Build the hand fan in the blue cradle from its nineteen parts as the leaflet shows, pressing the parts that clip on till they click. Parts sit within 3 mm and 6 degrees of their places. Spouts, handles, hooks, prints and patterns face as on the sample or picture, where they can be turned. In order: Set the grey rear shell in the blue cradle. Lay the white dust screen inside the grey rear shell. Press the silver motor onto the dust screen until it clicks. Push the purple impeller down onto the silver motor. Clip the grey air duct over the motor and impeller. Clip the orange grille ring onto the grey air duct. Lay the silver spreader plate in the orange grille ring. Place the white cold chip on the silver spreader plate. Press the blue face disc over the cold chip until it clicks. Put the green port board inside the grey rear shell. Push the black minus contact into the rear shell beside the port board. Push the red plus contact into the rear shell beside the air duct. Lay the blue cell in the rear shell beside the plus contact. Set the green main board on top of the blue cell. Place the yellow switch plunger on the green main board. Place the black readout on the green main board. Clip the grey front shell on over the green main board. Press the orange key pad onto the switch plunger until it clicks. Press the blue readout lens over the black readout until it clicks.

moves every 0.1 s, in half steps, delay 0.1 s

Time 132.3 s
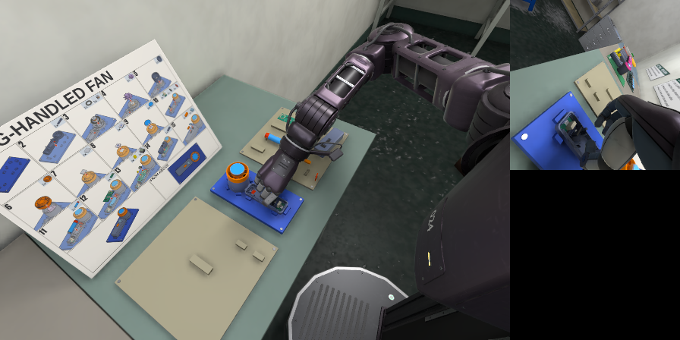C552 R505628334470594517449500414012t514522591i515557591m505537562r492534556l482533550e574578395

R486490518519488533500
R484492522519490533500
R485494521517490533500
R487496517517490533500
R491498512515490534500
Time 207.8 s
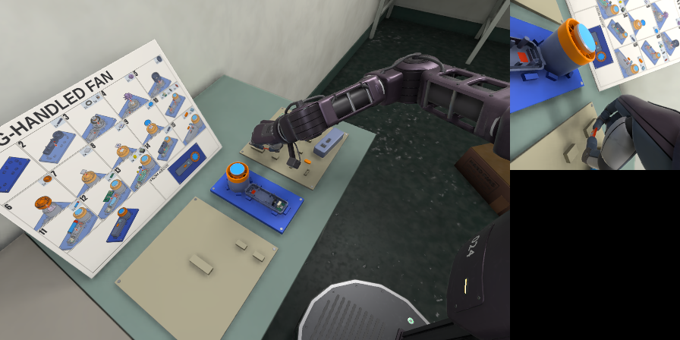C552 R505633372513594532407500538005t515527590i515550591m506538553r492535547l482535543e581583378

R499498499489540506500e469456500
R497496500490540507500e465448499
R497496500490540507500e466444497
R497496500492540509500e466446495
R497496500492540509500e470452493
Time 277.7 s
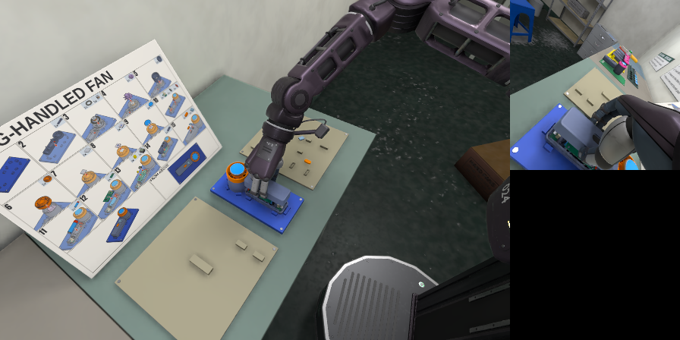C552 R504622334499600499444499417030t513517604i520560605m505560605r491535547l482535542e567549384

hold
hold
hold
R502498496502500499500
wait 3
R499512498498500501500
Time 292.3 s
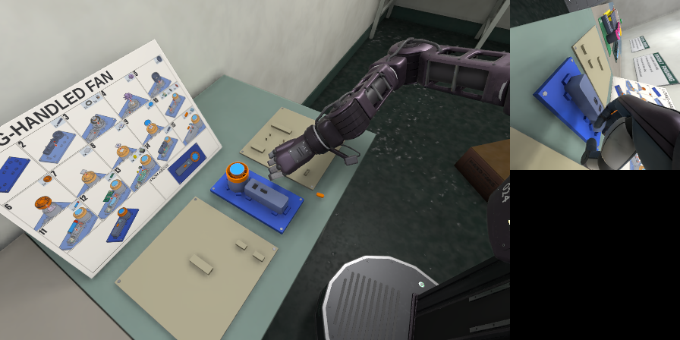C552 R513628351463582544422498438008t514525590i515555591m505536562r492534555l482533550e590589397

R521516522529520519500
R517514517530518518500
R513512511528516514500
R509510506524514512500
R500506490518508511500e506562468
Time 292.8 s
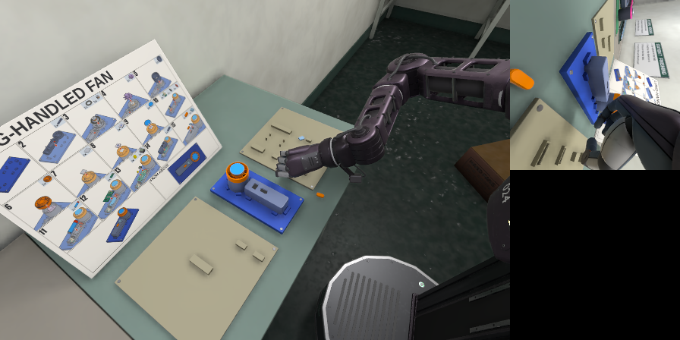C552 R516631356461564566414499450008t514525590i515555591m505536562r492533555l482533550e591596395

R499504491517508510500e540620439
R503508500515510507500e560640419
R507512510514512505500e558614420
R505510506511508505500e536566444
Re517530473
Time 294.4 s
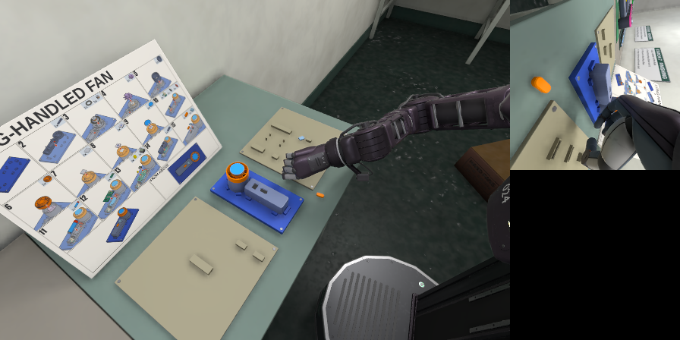C552 R521632354459573554420499441008t514525590i515555591m505536562r492533555l482533550e606615387

R533502471473478480500
R536506468473476477500
R537508466473476477500
R534508468475478476500
R530508470477478475500
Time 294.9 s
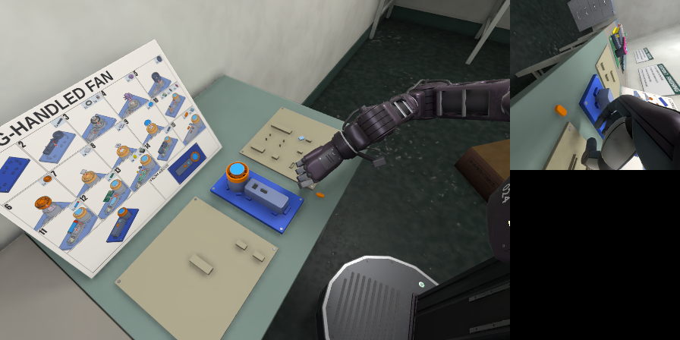C552 R529634346465590528433497426008t514525590i515555591m505536562r492533555l482533550e609610392

R527508476478476474500
R520508480478476474500
R515508484478478474500
R511508487480478473500
R507508490482478471500
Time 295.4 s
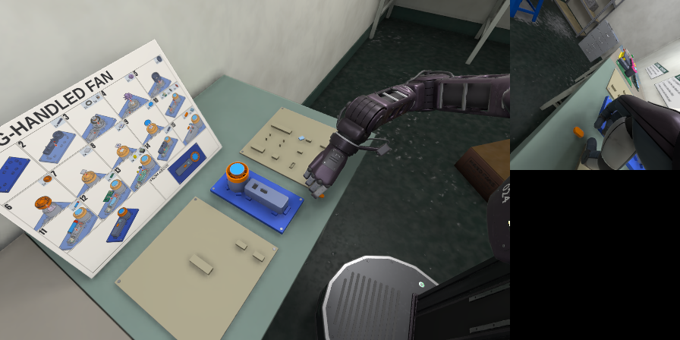C552 R535636340483598505447496415008t514525590i515555591m505536562r492533555l482533550e606606394

R502508493486480478500
R500508497490486483500
hold
hold
hold
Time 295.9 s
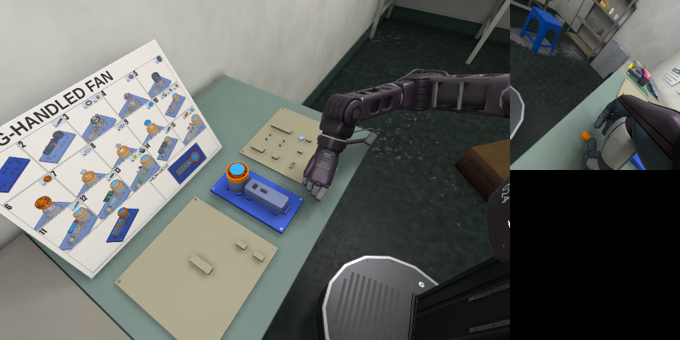C552 R536638339498600495457495410008t514525590i515555591m505536562r492533555l482533550e603606394

R499510496500500500500
R499520496
R500520497
R500514497
hold
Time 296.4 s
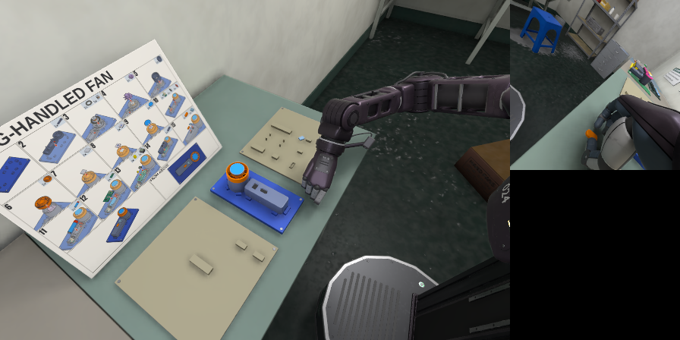C552 R536641339498600495457495410008t514525590i515555591m505536562r492533555l482533550e603607393

hold
hold
Rt500504500i500495500
hold
Ri501495500
Ri501495500
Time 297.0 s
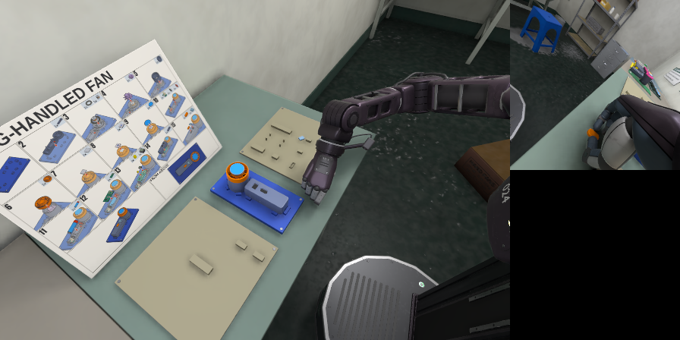C552 R536641339498600495457495410002t514528590i515550592m505536562r492533555l482533550e603607393

Ri500495500
Rt500497500i500497500
Rt501500499i500499498
R500502500t501503499i501498498m500500498r500500498l501500498
Rm500500497
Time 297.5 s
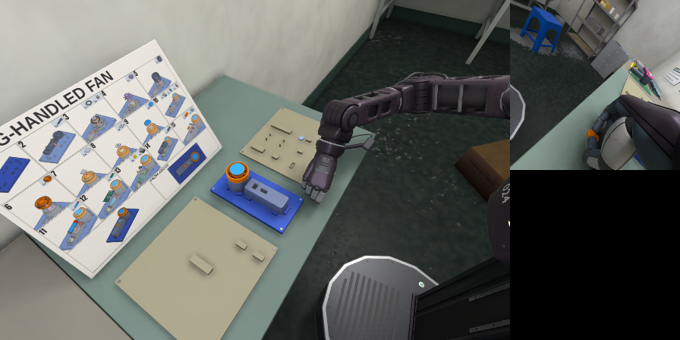C552 R536641339498600495457495410001t515528590i516547591m505537561r492533555l482533550e603607393

Ri500497499r500500497l501500498
Rt500503499m500500497l500500498
Rr500500498l500500498
Rm500500497r500500498l500500498
hold
R500494497
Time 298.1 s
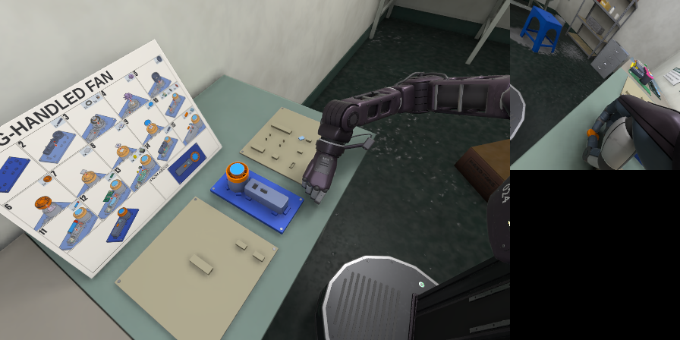C552 R536641339498600495457495410001t515528590i516547591m506537556r492533551l482533546e603607393

R500486500
R496476508500502500500
R491474519500506500500
R488480538500510500500i501496499m500501499r500501499l500501499
R487490557500514500500
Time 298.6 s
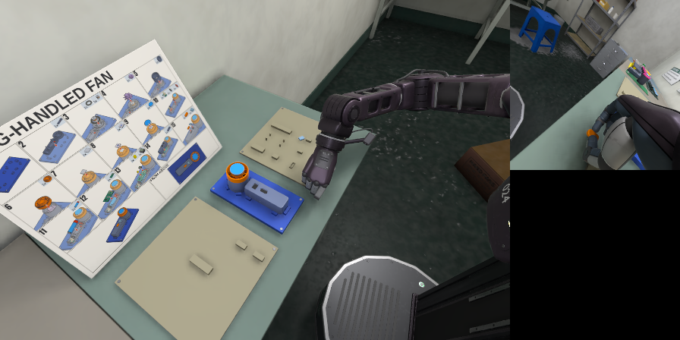C552 R535637342498600495455495411001t514528590i516547591m506537556r492533550l482533546e603605395

R486498569500514500500
R486500569500514500500
R486500569502514499500t500504499i500496498r500501499
R485500568502514499500
R490506557500512500500
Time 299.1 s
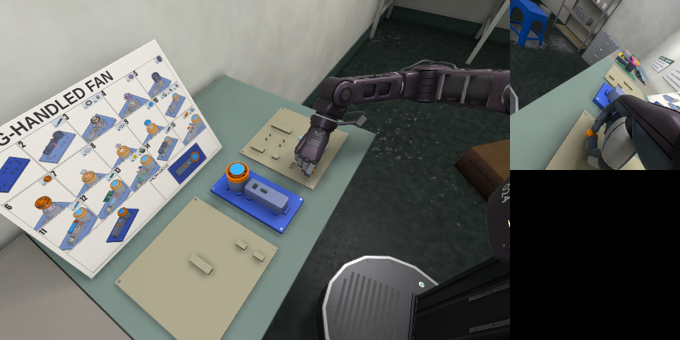C552 R532637359497600495444495417001t514528590i516546592m506538555r492535549l482534545e607601398

R492514540501510502500
R497516522
R499514508
R500508500
R500504497
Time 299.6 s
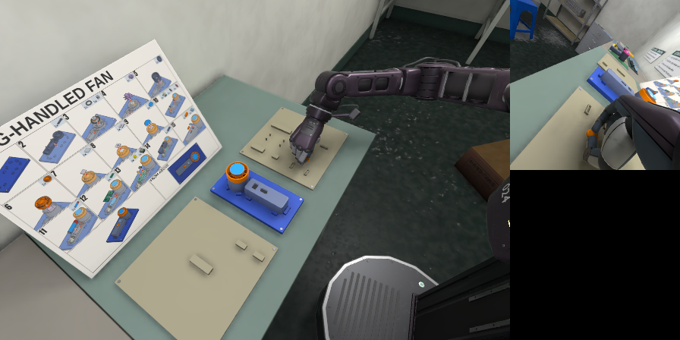C552 R530640366497600496440495420001t514528590i515546592m506538555r492535549l482534545e609601398

hold
R500502497
hold
Rt500502499i500498499
Rt500500501i500499500
Rt500498500i500502500
Rt500495500i499505500
Rt500493500i499509500m500500502r500500502l500500501
Ri499509500m500499504r500500503
Rt500495501i499507500m500499505r500500503
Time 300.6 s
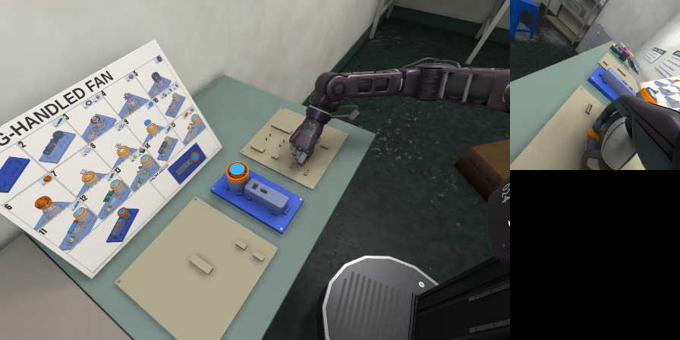C552 R531640366497600496440495420009t514523590i515553592m506537556r492535550l482534545e609601398

Rm500500505r499500503l500500501
R499500498496500495500t501500500i500498499r500499504l500499504
R499498498491500487500t501505499i501493498m500500501r500499502l501499503
R497498500485500479500t501509497i502490496m500500497r500500498l501500500e474490499
R497496500480498473500t501510497i502491496m500500497e462480503
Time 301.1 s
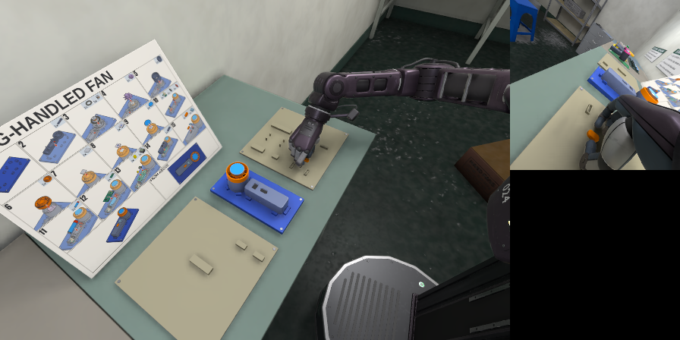C552 R531640366502600492440495420008t515524590i515553590m506537561r492534554l482533549e606601398

R496496501476498468500t500498501i499504502m500500502r500500502l500500502e455472503
R496498501475498466500r500500502l500499502e450472499
R496498501476498468500e452474495
R498500501478498469500r500500501l500500501
R498502501482498476500e460488490
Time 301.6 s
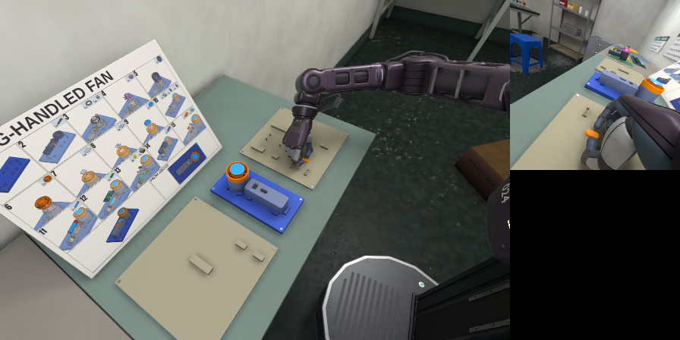C552 R530639366528592473440495420009t515524590i515555592m506537562r492534554l482533549e595595397

R499504498488500484500
R499502498
hold
hold
Rt499500501
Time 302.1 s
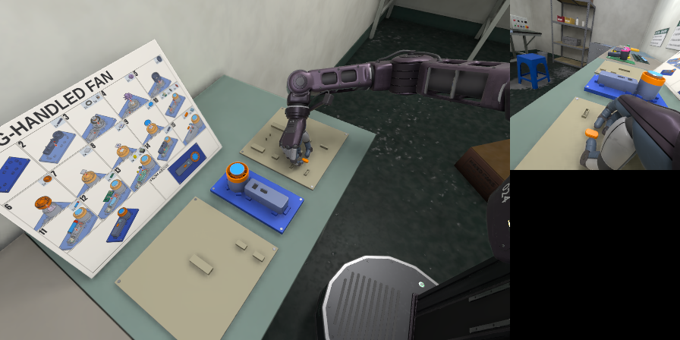C552 R530640366537587467440495420009t515524590i514555592m506537562r492534555l482533550e591594396

hold
R502502499
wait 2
Rt500504500i501495500
hold
Ri501495500
R502502496i500495500
Ri500495500
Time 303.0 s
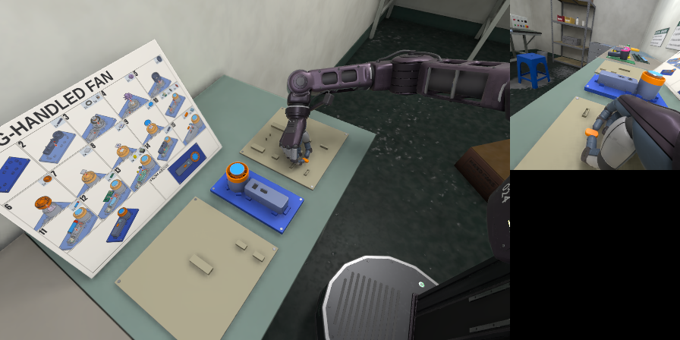C552 R531640366537587467440495420003t515528590i516550592m506537562r492534555l482533550e591594396

Rt499497501i500495500
Rt499499500i500499499
Rt500502499i501498498m500500498r500500498l500500499
Rt500503499m500500497l500500498
Rt500504499i501497499r500500497l501500498
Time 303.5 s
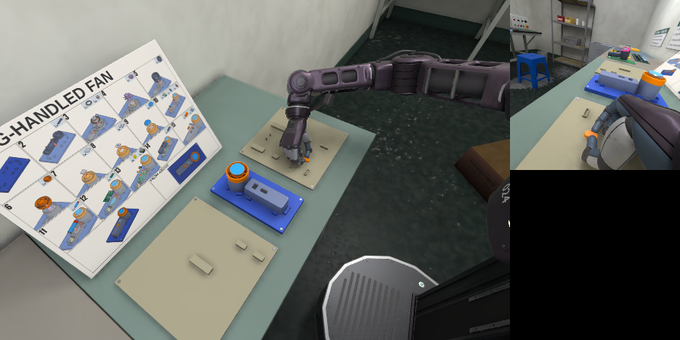C552 R531640366537587467440495420001t515528589i516546591m506537561r492534554l482533550e592594396

Rm500500497l501500498
Rr500500498l501500498
Rm500500497r500500498l500500498
R500500497r500500498l500500498e495492504
R500496497e499488506
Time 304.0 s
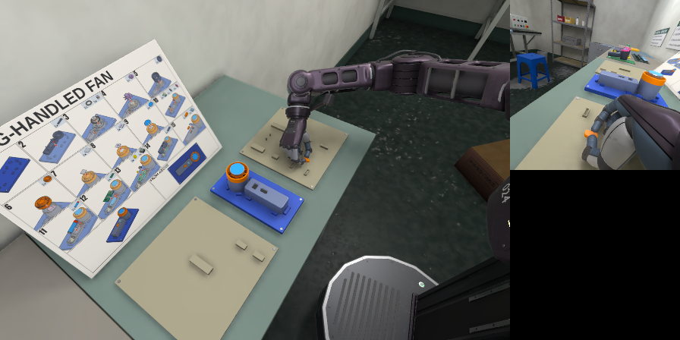C552 R531640366537587467440495420001t515528590i516546592m506537557r492534551l482533546e591594396

R502492499501500502500e503486508
R503490498507502510500m500500499r500501499l500501499
R506492498513504518500t501502500i500498499l500501500
R508492497519506526500m500500501r500501500
R508492497522508531500
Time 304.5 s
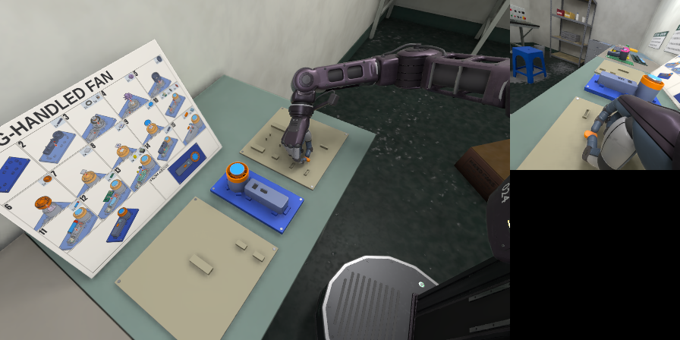C552 R531638366527592473438495421001t515528590i516546592m506537556r492535550l482534545e597591399

R508492497526508533500t500503499i500497499
R509494499528508534500
R510496497526508533500
R510496497526508533500
R509496499528508532500
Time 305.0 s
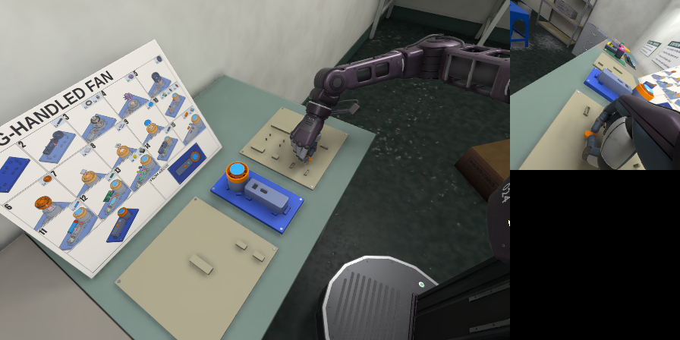C552 R532637367499600494434495425001t515528591i516546592m506537557r492535550l482534545e610588404

R509496499528508532500
R509498499528510529500
R508498501528510529500
R507498500530508530500
R508498501530508530500
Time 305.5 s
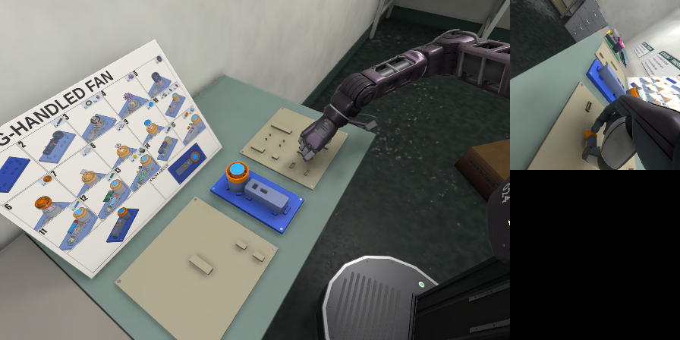C552 R534637368474595519430495429001t515528591i516546592m506537557r492535550l482534545e619587405

R507498500531508529500
R506498501531510529500
R506500501533510528500
R506500501533510528500
R504500502534508527500
